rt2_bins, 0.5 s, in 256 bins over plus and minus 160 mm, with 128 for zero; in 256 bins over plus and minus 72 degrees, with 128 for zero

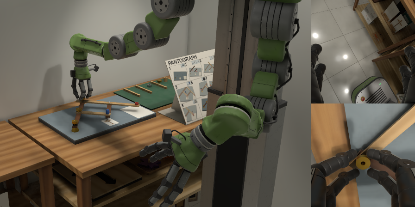R 92 -758 75, 0 0 -100, 7 100 0, 14, tips 18 -16 145, 18 13 145, -18 14 145, -18 -14 145. L 523 192 253, 41 -55 -73, -52 -80 31, 126, tips 18 74 147, 18 -74 147, -18 -74 147, -18 74 147. Base. Camera 1137 838 809, -64 -67 -38, -73 68 2

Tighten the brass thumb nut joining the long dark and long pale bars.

0 129 128 126 128 128 128 233 128 132 129 128 124 128 128 124 128 128 132 128 128 128 128 128 128 128 0 128 128 128 128 128 128 128 128 128 128 128 128 128 128 128
